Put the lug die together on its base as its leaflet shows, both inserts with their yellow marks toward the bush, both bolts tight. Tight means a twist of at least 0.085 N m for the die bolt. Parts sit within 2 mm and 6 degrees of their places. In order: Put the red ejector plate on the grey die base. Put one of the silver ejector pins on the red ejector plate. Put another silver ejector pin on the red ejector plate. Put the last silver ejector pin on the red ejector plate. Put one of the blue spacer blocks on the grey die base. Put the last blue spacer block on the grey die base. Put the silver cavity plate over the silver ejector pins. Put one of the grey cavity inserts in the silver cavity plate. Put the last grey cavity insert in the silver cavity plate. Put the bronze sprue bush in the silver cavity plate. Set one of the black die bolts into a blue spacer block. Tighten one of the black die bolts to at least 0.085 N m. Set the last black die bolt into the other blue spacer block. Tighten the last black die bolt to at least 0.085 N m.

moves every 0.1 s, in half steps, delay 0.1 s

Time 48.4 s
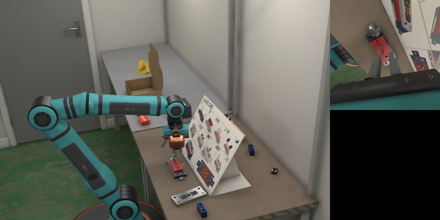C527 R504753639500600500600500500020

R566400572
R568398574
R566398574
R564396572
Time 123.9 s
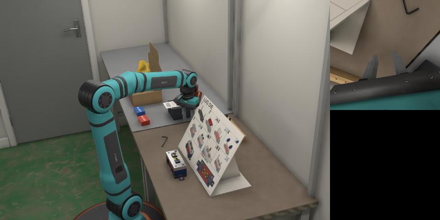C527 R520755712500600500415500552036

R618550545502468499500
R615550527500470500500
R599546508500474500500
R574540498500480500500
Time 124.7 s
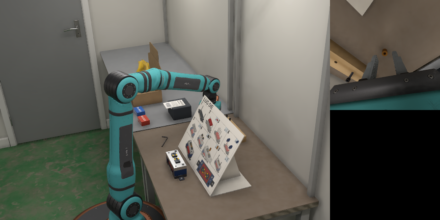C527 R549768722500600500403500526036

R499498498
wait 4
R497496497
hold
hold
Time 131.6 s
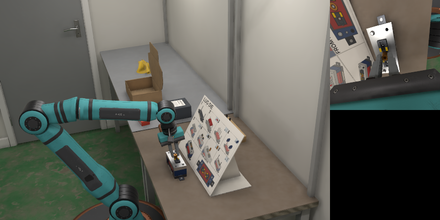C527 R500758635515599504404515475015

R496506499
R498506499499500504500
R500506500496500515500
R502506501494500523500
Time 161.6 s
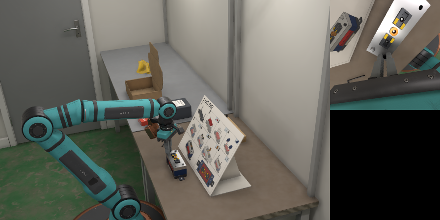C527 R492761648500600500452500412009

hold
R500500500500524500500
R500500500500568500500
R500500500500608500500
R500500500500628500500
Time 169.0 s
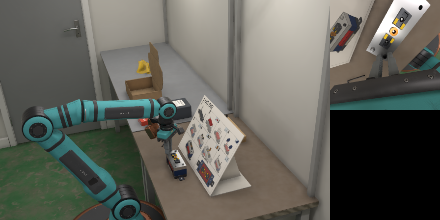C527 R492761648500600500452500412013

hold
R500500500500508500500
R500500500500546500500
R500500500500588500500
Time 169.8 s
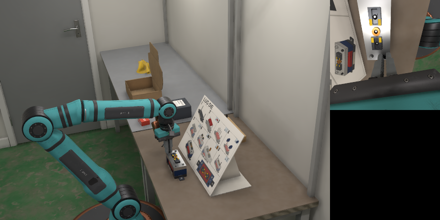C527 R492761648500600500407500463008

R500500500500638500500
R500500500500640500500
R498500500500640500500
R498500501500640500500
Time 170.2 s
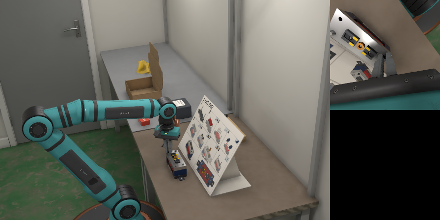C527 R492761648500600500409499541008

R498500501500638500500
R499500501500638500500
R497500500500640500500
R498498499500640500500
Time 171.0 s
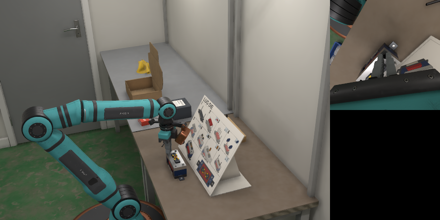C527 R492761648500600500545499589008

R498498501500638500500
R499498501500640500500
R499498502500640500500
R499498502500640500500
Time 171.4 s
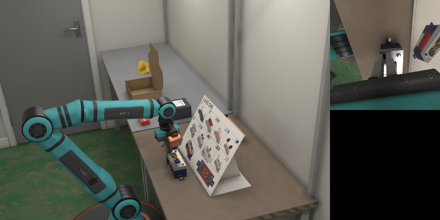C527 R492761648501600500592499539008

R500498502500640500500
R500498502500640502500
R498498502500638502500
R498498501501632502500
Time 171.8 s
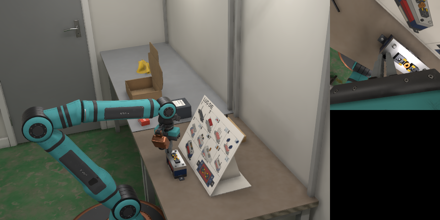C527 R492761648500600500587500451008

R498498501500594500500
R499498501500552500500
hold
hold
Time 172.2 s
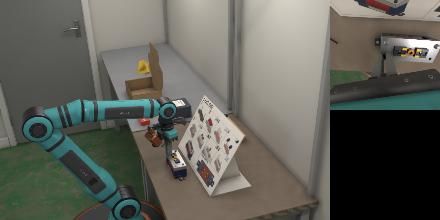C527 R492761648500600499553500415008

hold
hold
R499498502500500500510
R499498502500500500506
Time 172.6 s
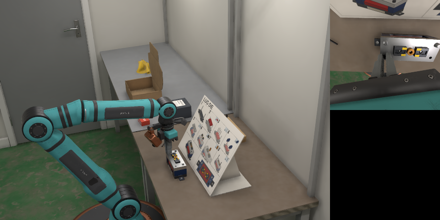C527 R492761648500600499551500414010

hold
hold
R500494500500492500500
R500486500500478500500
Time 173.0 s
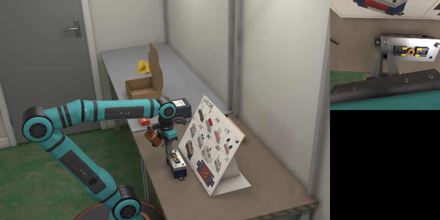C527 R492761648500600499551500414014

R500482500500448500500
R500488500500410500500
R500494500500380500500
R500498500500364500500
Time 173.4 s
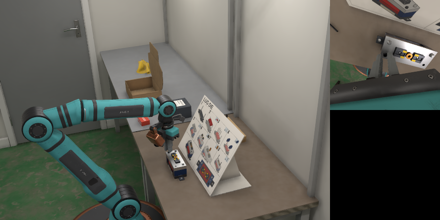C527 R492759648500600500577500436014

R500498500500358500500
R500498500500356500500
R500498500500356500500
R500498502500356500500
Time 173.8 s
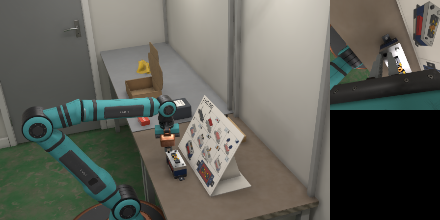C527 R492759648500600500599500512014

R500498502500358500500
R499500502500356500500
R500500500500356500500
R500500500500356500500
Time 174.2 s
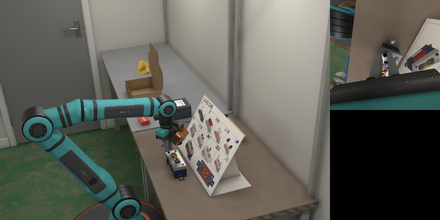C527 R492759648500600500558500581014

R500498500500358500500
R500498500502358499500
R500498500502356500500
R500498500500356500500
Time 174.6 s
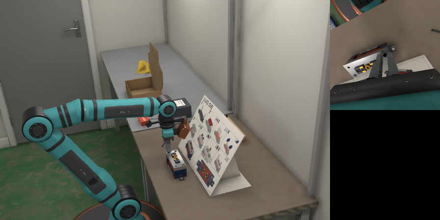C527 R492759648500600500480500598014

R500500500500356500500
R500500500500356500500
R499500501500356500500
R498498501500356500500
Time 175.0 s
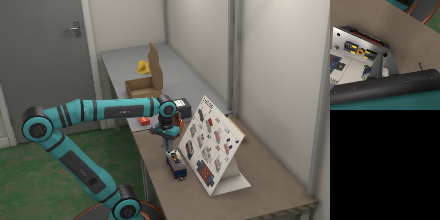C527 R492759648500600500414500551014

R498498501500356500500
R500498500500358502500
R500498500500358502500
R500500500500356500500
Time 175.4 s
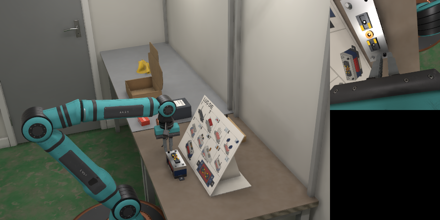C527 R492759648500600500404500471014

R500504500500372500500
R500512500500404500500
R500514500500440500500
R500512500500470500500
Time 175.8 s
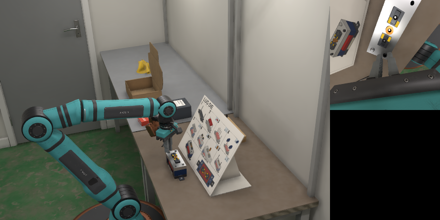C527 R492760648500600500444500417014

hold
hold
hold
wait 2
R500498500500500500486
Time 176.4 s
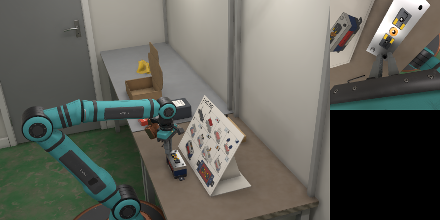C527 R492761648500600500452500412014

hold
hold
hold
R500498500500508500500
R500498500500544500500
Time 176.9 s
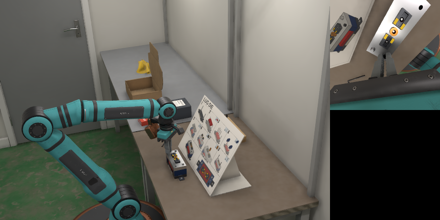C527 R492761648500600500452500412008

R500498500500588500500
R500498500500620500500
R500498500500634500500
R500498500500638500500
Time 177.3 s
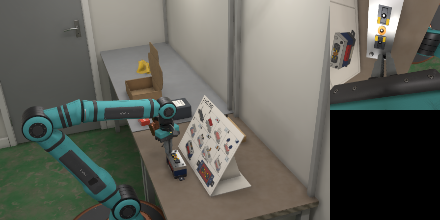C527 R492761648500600500416500446008

R500498500500638500500
R500498500500638500500
R500498500500638500500
R498498500500640500500
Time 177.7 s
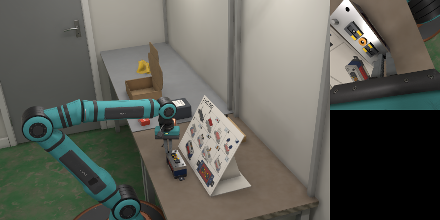C527 R492761648500600500401500512008

R498498501500640500500
R498498501500640500500
R499498501500640500500
R500498500500640500500
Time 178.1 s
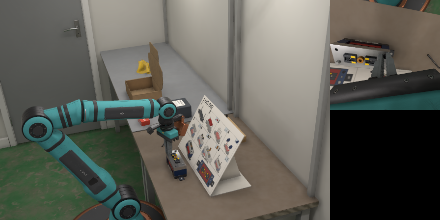C527 R492761648500600500449500586008

R500498500500640500500
R498498500500638500500
R498498500500638500500
R498498500500638500500
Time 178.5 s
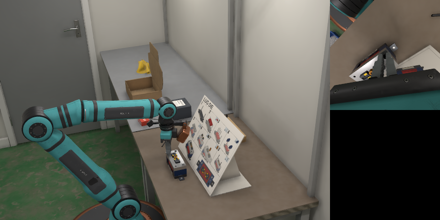C527 R492761648500600500526500597008

R498498501500640500500
R498498501500640500500
R499498501500636500500
R499498502500612500500
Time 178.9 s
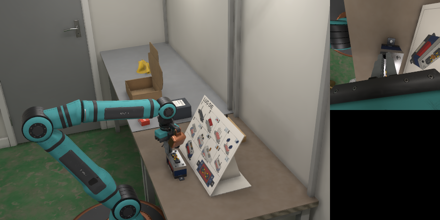C527 R492761648500600500582500557008

R499498502500586500500
R500498502500566500500
R500498502500556500500
R500498500500544500500
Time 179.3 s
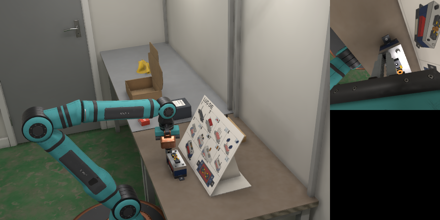C527 R492761648500600500600500500008

R500498500500532500500
R498498500500524500500
R500498500500496500500
hold
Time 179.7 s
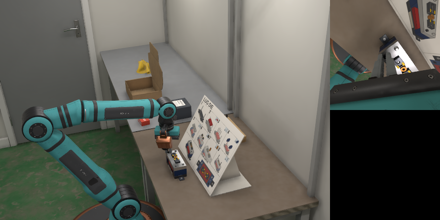C527 R492761648500600499598499481008

hold
hold
hold
R500498502500516500500
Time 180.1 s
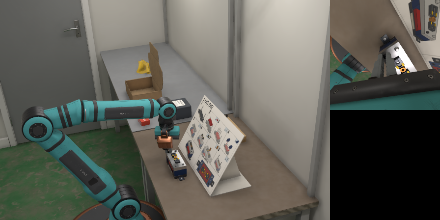C527 R492761648500600500599500487008

R500498502500532500500
R500498500500532500500
hold
hold
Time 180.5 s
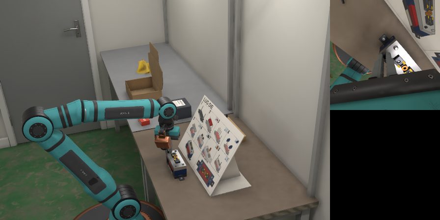C527 R492761648500600500596500474008

hold
hold
R500498500500502500510
R500498500500502500505
hold
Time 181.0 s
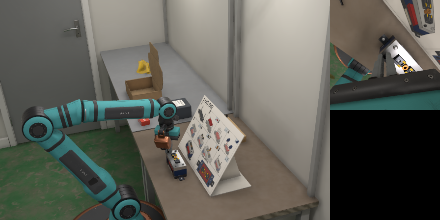C527 R492761648500600500596500472016

hold
hold
R499488502
R499476504
R503472518500498500500
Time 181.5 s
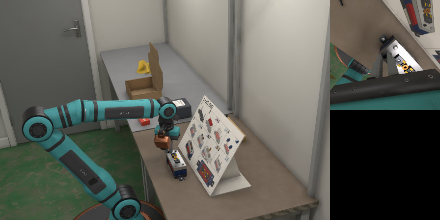C527 R492761648500600500596500471013

R511478538500496500500
R521484571500492500500
R529488600500488500500
R533488619500484500500
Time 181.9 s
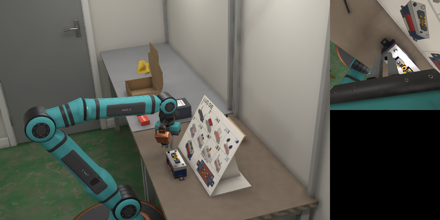C527 R493757652500600499596500472013

R536488631500484500500
R538490637502482500500
R539488639502482500500
R539486637502482502500
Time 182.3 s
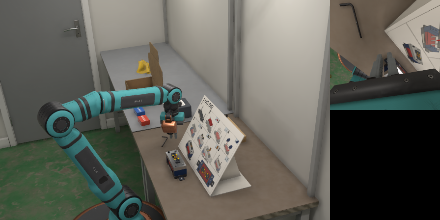C527 R500755674501600498598499482013

R540486638502482502500
R540484636502482502500
R544482634502482500500
R552480630502482500500
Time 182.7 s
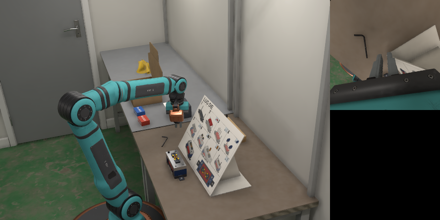C527 R507753696500600499600500492013

R562482625502482500500
R579486614502484500500
R594490600502484500500
R610496579502484500500
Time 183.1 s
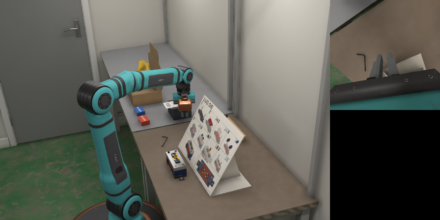C527 R517750717500600499600500502013

R621502560502482500500
R629510541502482498500
R634514529502484498500
R635518519500484498500
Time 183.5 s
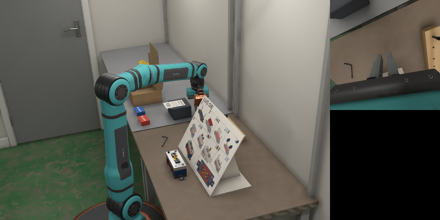C527 R536751729499600499599501512013

R636520512500484498500
R631522506500484498500
R620522501500486498500
R595518499500488498500
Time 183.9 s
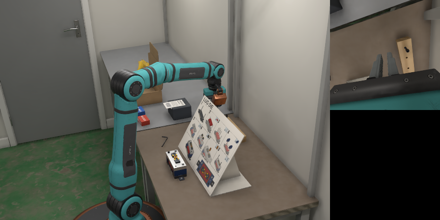C527 R559754732500600500598500521013

R567514496
R536508497
R515502498501498498500
hold
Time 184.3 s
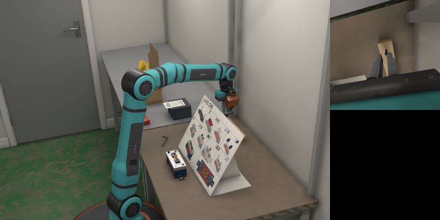C527 R572757732500600500596500527013

hold
R499498498500500500500
hold
R499498498500500500511
hold
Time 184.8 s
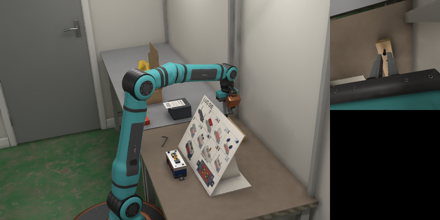C527 R573758732500600500596500527013

hold
hold
R497502497
R497512497
R497522495
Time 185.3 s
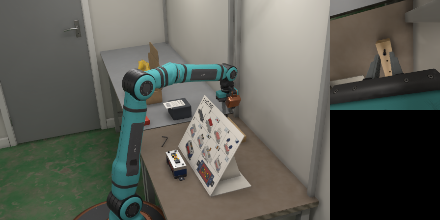C527 R573758732500600500596500527024

R497526497
R497520497
R497510497502500501500
R499502498
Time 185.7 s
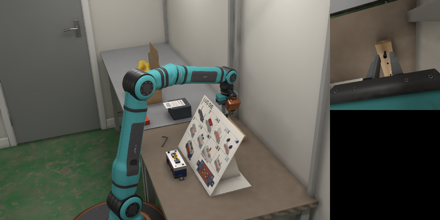C527 R573762732500600500596500527024

hold
R498498499
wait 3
R499496498
R497496495
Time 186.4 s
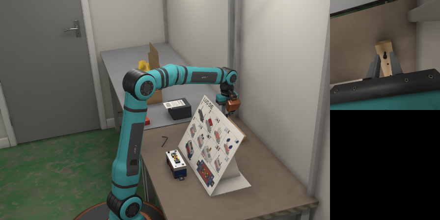C527 R573763732500600500596500527024

hold
hold
hold
R498498499500500500476
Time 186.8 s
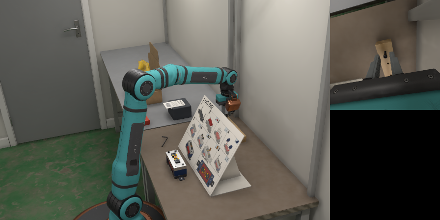C527 R572763731500600500596500527024

hold
hold
hold
R499494498
R499480498
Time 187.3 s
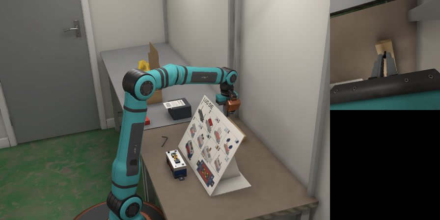C527 R572763731500600500596500527008

R499462498
R497442497500496500500
R491428495500488500500
R475418486500468500500
